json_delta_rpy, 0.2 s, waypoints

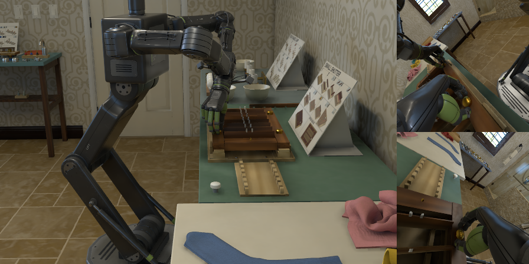R 377 -157 70, 0 -1 -100, -19 -98 1, 27, tips 15 26 125, 24 68 126, 6 68 126, -10 40 66, -21 39 60. L 312 91 70, 0 -1 -100, -2 100 -1, 26, tips 15 -26 124, 24 -67 125, 7 -68 126, -10 -40 66, -21 -39 59. Base. Camera 766 -1799 588, -26 92 -30, 96 27 -2

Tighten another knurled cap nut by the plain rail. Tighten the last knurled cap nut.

{"right": {"position": {"x": -0.4, "y": 0.0, "z": -2.9}, "rotation": {"roll": 0.0, "pitch": 0.1, "yaw": 13.5}, "thumb": {"thumb_x": -0.1, "thumb_y": 0.1, "thumb_z": 0.0}, "index": {"index_x": 0.0, "index_y": -0.1, "index_z": 0.0}, "middle": {"middle_x": 0.0, "middle_y": 0.3, "middle_z": 0.0}, "little": {"little_x": 0.1, "little_y": -0.2, "little_z": 0.1}}, "left": {"position": {"x": -0.7, "y": -0.8, "z": -3.9}, "rotation": {"roll": 0.0, "pitch": 0.1, "yaw": 13.5}, "grip": 0.27, "thumb": {"thumb_x": 0.1, "thumb_y": -0.7, "thumb_z": -0.2}, "index": {"index_x": 0.0, "index_y": -0.1, "index_z": 0.0}, "middle": {"middle_x": 0.0, "middle_y": -0.1, "middle_z": 0.0}, "ring": {"ring_x": -0.1, "ring_y": 0.2, "ring_z": 0.0}, "little": {"little_x": -0.3, "little_y": -0.1, "little_z": -0.8}}, "base": {"forward": 0.0, "left": -0.2, "turn_left": 0.0}}
